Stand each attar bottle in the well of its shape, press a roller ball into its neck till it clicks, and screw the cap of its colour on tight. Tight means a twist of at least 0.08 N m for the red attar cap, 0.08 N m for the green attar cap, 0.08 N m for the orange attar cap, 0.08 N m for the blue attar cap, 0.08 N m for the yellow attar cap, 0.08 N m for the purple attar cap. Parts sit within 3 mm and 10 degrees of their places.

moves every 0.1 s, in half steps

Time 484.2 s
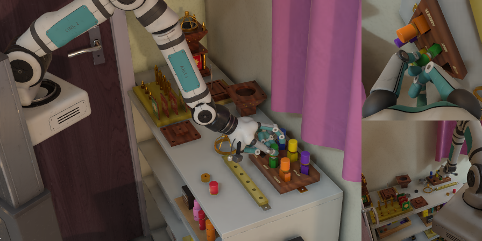C533 R547754592577564500483521596021t500483648i478507587m491486611r488518648l461487646e458621592

R498500506498546499500
R500500506498546499500
R500500506500546500500
R500500506500546500500
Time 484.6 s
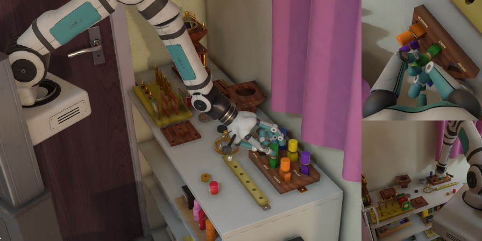C533 R547754593573564478511521597021t500483648i478507587m491486611r488518648l461487646e458622602

R501500504498546499500
R503500505498546499500
R503500505500546500500
R503498503500546500500
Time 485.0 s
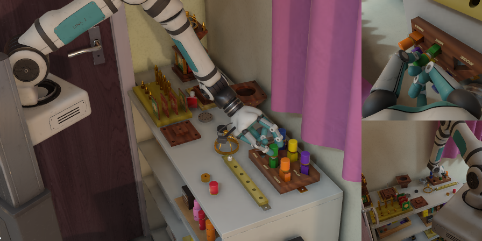C533 R547755593560564452547521586021t500483648i478507587m491486611r488518648l461487646e459626611

R503500503500546500500
R503500503498546499500
R503500503500546500500
R503500503502546501500
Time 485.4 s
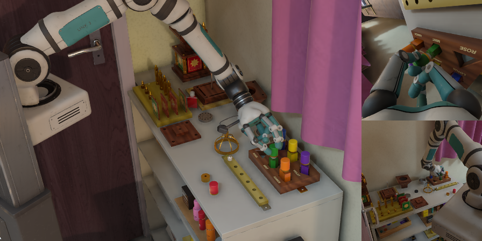C533 R547755594540565435573521566021t500483648i478507587m491486611r488518648l461487646e461633617

R504498501502544501500
R504498501503544503500
R504498499506546502500
R504498499506546500500
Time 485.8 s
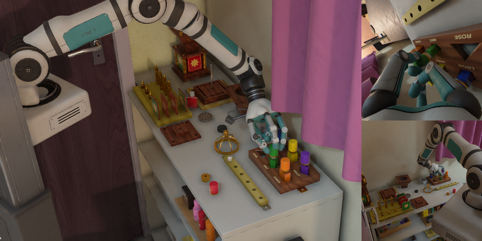C533 R548755594516567428590520539021t500484648i478507587m491486611r487518648l461487646e464643619

R504498499506544500500
R503500499506536502500
R501498498504528501500
R499498497503516499500
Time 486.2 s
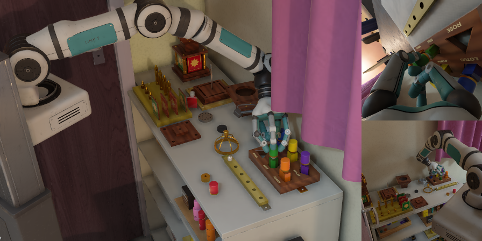C533 R548755595498570429596520517021t500484648i478507587m491486611r487518649l461487646e467653618

hold
hold
Rt500493499r498503500
Rr497504500
Rt500493499r497504500
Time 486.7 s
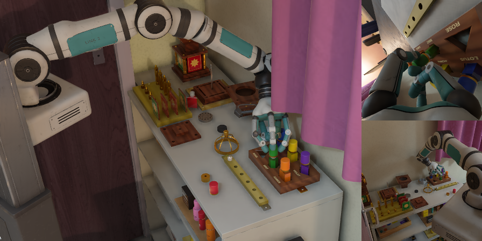C533 R548755595498571429597520516025t500480647i478507587m491486611r485520648l461487646e467654617

Rt500492499r498502500
Rt500492500r500499500
Rt500496500r501499499
Rt500500501
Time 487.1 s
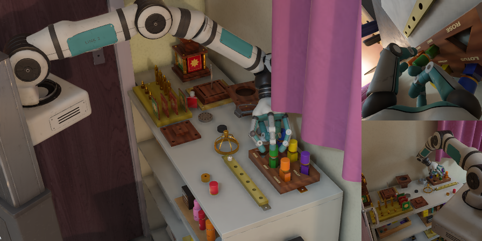C533 R548755595498570429597519516031t500472647i478507587m491486611r485521648l461487646e467654617

Rt500502500
Rr500500499
hold
Rt500501500
hold
R498498499500498500500
R496498499500490500500
R496498499500478500500
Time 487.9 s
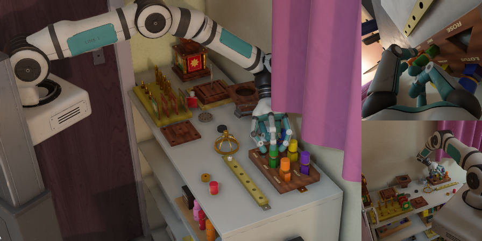C533 R548755594500570429596520519030t500473647i478507587m491486611r485521647l461487646e467652617

R494496500496464501500
R490496499494454500500
R490496499494448500500
R492496497496446501500
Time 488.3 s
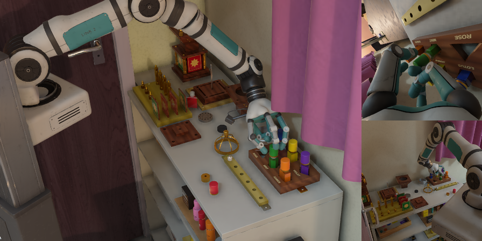C533 R548754594523568430585521548030t500474647i478507587m491486611r485521647l461487646e464640618

R493498496497448501500
R491498495497448501500
R492498493498448499500
R492498493500448500500
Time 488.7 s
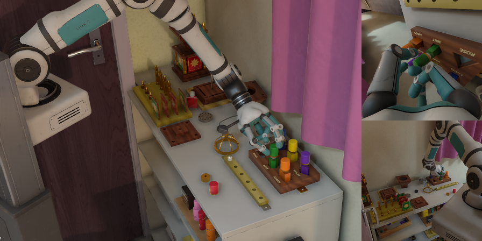C533 R547754594548566443560523577030t500474647i478507587m491486611r485521647l461487646e460629615

R494498494500448500500
R496498492500450500500
R496498492500454500500
R496498492500454500500
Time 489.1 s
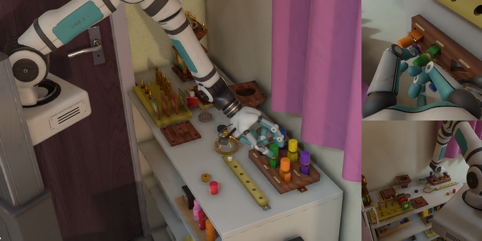C533 R547754593565567464528523593030t500474647i478507587m491486611r485521647l461487646e458623608

R497498495500454500500
R497498495500456500500
R498496493503458499500
R498498493503458499500
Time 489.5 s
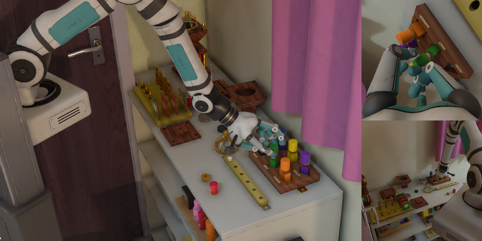C533 R547754592573567486497523597030t500474647i478507587m491486611r485521647l461487646e457620599

R500498494500456500500
R499498496500456500500
R500496494500456500500
R500498494500456500500
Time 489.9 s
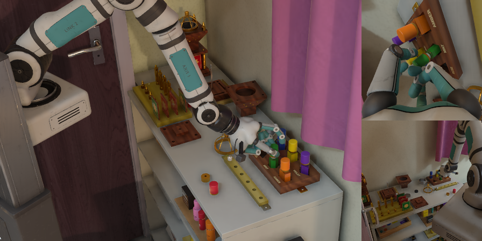C533 R547754592573567510467523591030t500474647i478507587m491486611r485521647l461487646e457620589

R500498494501456498500
R499498496501456498500
R501496496500454500500
R501498496500452500500
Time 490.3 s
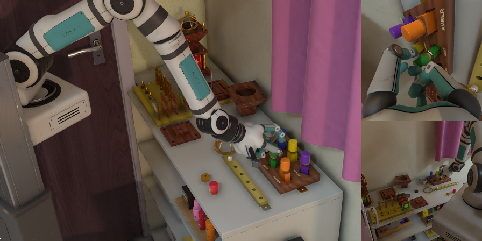C533 R548754591567567533439523576030t500474647i478507587m491486611r485521647l461487646e458623580

R501498496500452500500
R502498494500448500500
R502498494500446500500
R501498496500446500500
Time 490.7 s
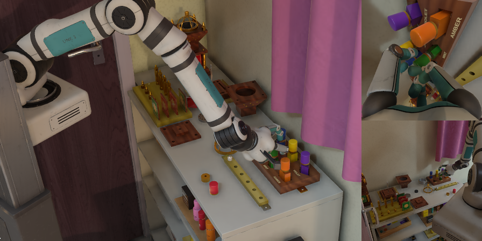C533 R548754590550567555416523548030t500474647i478507587m491486611r485521647l461487646e460630573

R503498499500450500500
R501498496500460500500
R501498498500472500500
R498498499500486500500
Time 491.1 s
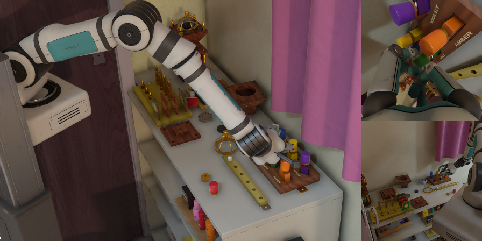C533 R549754590531567567405523521030t500474647i478507587m491486611r485521647l461487646e462638569

R497498501
hold
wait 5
Rt500510500r506492500
hold
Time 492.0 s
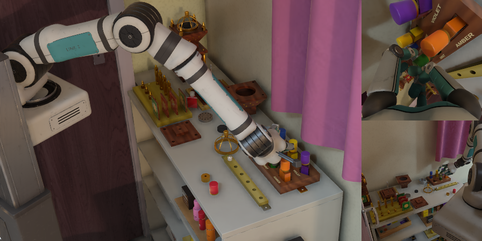C533 R549755590530567568405523519028t500476647i478507587m491486611r486520647l461487646e462639569

hold
Rt500505499r504495498
Rt500508497r506491496
Rt500510496r508488494
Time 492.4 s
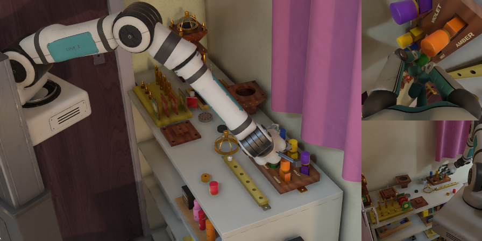C533 R549754590530567568405523519021t500482648i478507587m491486611r488517648l461487646e462639569

Rt500512494r509485492
Rt500514493r510484490
Rt500515491r509483489
hold
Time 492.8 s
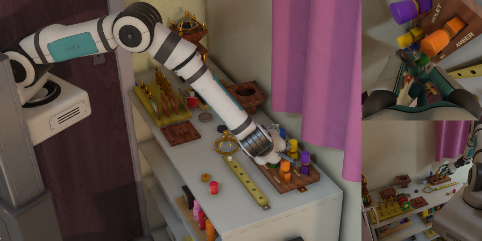C533 R549754590530567568405523519020t500484647i478507587m491486611r489517648l461487646e462639569

hold
R497498501
R497498501500502500500
R496498501500510500500
R496498501500520500500
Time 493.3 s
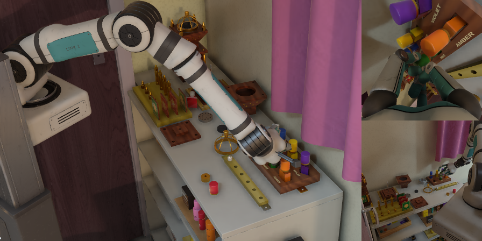C533 R549754590532567567405523522020t500484646i478507587m491486611r489518648l461487646e462638570

R495498503500530500500
R492498504501540498500
R490498505499544497500
R491498503498546499500
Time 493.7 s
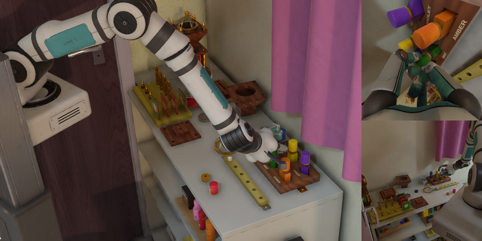C533 R548754591549567556415523547020t500484647i478507587m491486611r490518648l461487646e460630573

R492498504500546500500
R492498506500544500500
R492498506500544500500
R494498506500544500500
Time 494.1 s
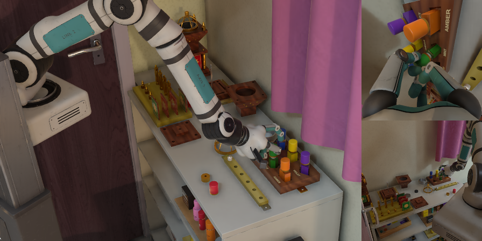C533 R547755591565567537435523573020t500484647i478507587m491486611r490518648l461487646e458624579

R494498506500544500500t500499500r501492498
R496498507500544500500r502487496
R496498505498544499500t500501500r502484495
R498498506498544499500t500506498r504483493
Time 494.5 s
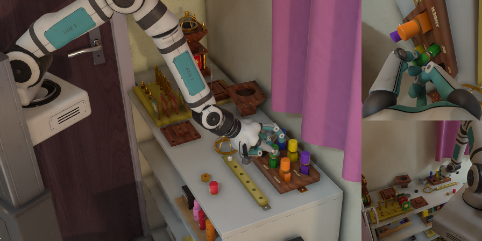C533 R547755592572567517458523588021t500479648i478507587m491486611r489515648l461487646e457621588

R496498505500544500500t500511496r505484492
R499498504500544500500t500517492r507486491
R499498504500544500500
R498498506500544500500
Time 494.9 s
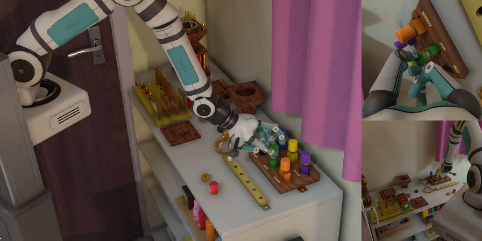C533 R547755593573567491492523597020t500480649i478507587m491486611r490514648l461487646e457620597

R498498506501546498500t500508496r502500498
R499498504501546498500t500510494r502498497
R499498504500544500500t500513492r503496496
R501498504500544500500t500514491r503491495
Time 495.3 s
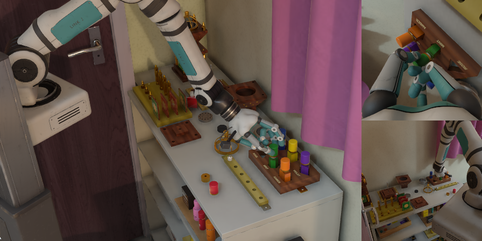C533 R547755593567567468523523595020t500483646i478507587m491486611r489518648l461487646e458622607

R501498504498546499500t500513492r505486494
R501498504500548500500t500512493r504483494
R503498505500546500500
R503498505500546500500
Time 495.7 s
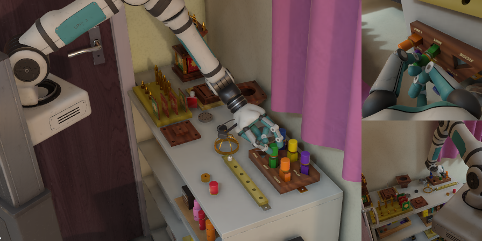C533 R547755594552567447553523581020t500486645i478507587m491486611r487519649l461487646e460628614

R503498503500546500500
R503498503500546500500
R503498503500546500500
R503498503500546500500
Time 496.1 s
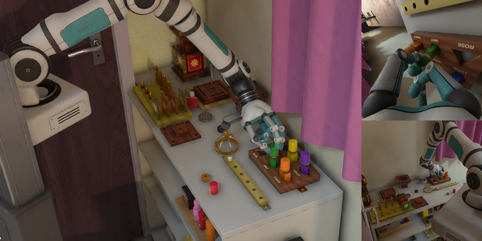C533 R548755594531567433578523559020t500486645i478507587m491486611r487519649l461487646e463637618

R503498503502544501500
R504498501504544501500
R504498501506540500500
R502498501504530499500
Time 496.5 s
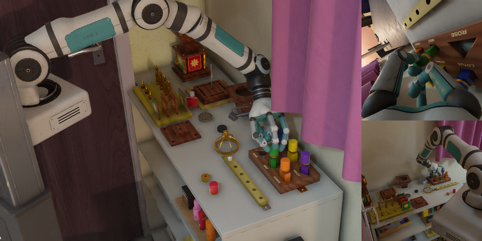C533 R548755595510569428591523534020t500486645i478507587m491486611r486518649l461487646e466648619

R501496498502518501500
R499498497500508500500
R498498499
hold
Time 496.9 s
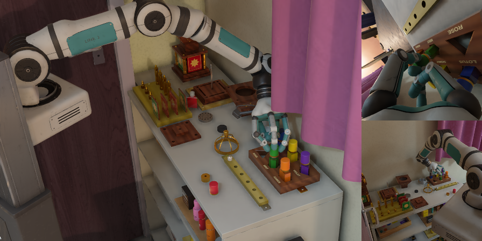C533 R548755595502570428595522524020t500486645i478507587m491486611r486518649l461487646e467652618

hold
Rt500487500r496508499
Rt500486498
Rt500487497r497509499
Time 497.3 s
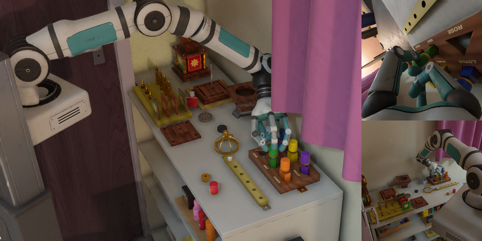C533 R548755595502570428594522524028t500477644i478507587m491486611r484522648l461487646e467652618

Rt500493500r499503498
Rt500500503r501498498
Rt500502504r501496499
hold
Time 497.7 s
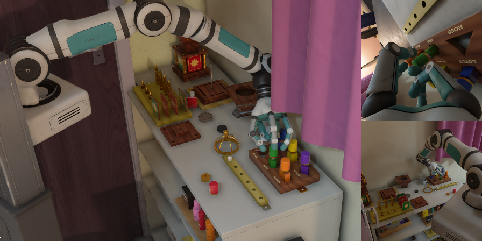C533 R548755595502569428594522524033t500472646i478507587m491486611r484524647l461487646e467652618

Rr501498500
hold
hold
R496498499498488499500
R494498498498476499500
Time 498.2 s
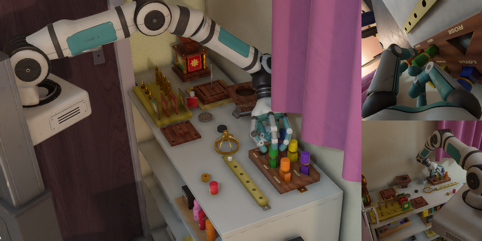C533 R548755595504569428594523527031t500473646i478507587m491486611r484522646l461487646e467651618

R492496497496462499500
R491496495494450498500
R489496494496446499500
R489496494498446499500
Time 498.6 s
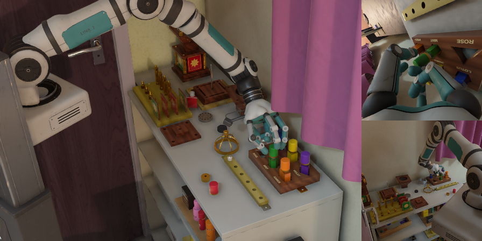C533 R548755594529567431580523556031t500474646i478507587m491486611r484522646l461487646e463638618

R491496495500446500500
R492498493502444501500
R492498491500446500500
R494498494501448498500
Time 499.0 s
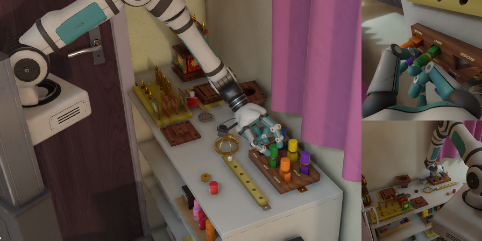C533 R547754593554567448551523583030t500474646i478507587m491486611r484522646l461487646e459627613

R496498494501450498500
R496498492500452500500
R496498492500454500500
R498498493500456500500
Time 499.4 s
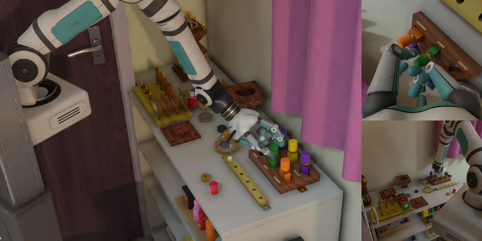C533 R547755593568567471518523596030t500474646i478507587m491486611r484522646l461487646e458622605

R498496493500456500500
R500496494500456500500
R498498493501456498500
R499498496501456498500
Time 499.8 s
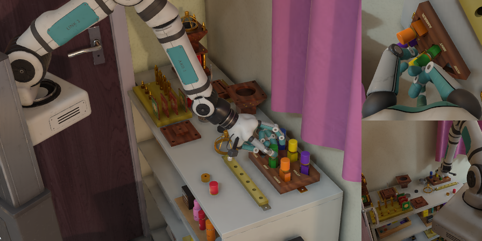C533 R547754592574567494487523596030t500474646i478507587m491486611r484522646l461487646e457620595

R499498496502456501500
R500498494500456500500
R500498494500456500500
R499496496500456500500
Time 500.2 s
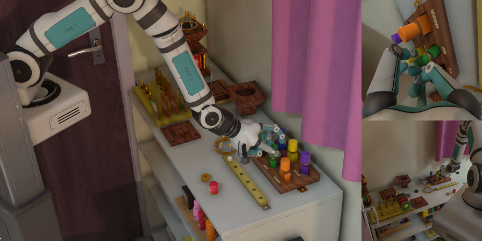C533 R547755591572567517458523588030t500474646i478507587m491486611r484522646l461487646e457621586

R499496496500456500500
R502496494501454498500
R502498494500454500500
R501500496500450500500
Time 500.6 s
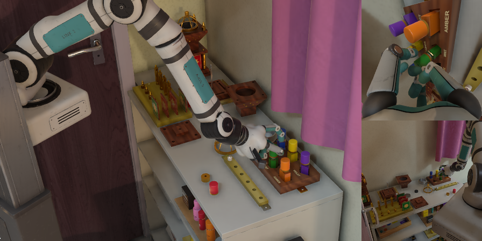C533 R548754591563567540431523569030t500474646i478507587m491486611r484522646l461487646e458625577

R501498496500446500500
R502498494500444500500
R504498495500444500500
R501498496500452500500
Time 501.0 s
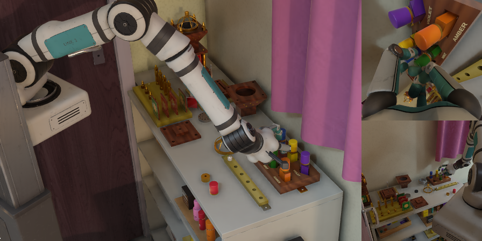C533 R548754590542567562410523536030t500474646i478507587m491486611r484522646l461487646e461633571

R501498498500464500500
R500498500500478500500
hold
hold
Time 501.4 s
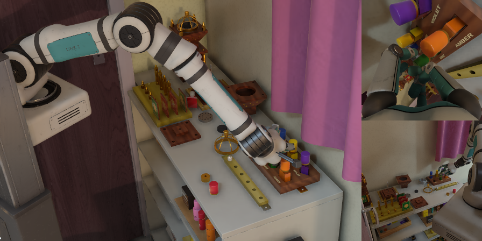C533 R549755590530567568405523520030t500474646i478507587m491486611r484522646l461487646e462639569

hold
Rt500510500r505492500
hold
Rr505493500
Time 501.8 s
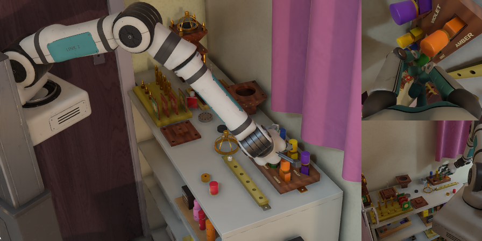C533 R549755590530567568405523520022t500481647i478507587m491486611r487517648l461487646e462639569

Rt500505500r505494499
Rt500508498r507490497
Rt500511497r508489496
Rt500513494r509487494
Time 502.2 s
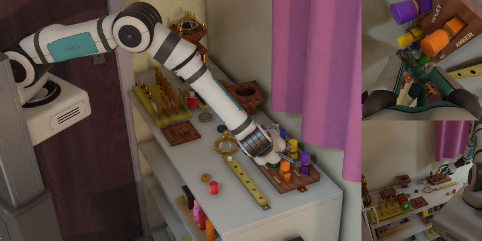C533 R548754590530567568405523520021t500483648i478507587m491486611r488518650l461487646e462639569

Rt500514492r511483490
Rt500514490r510482490
hold
hold
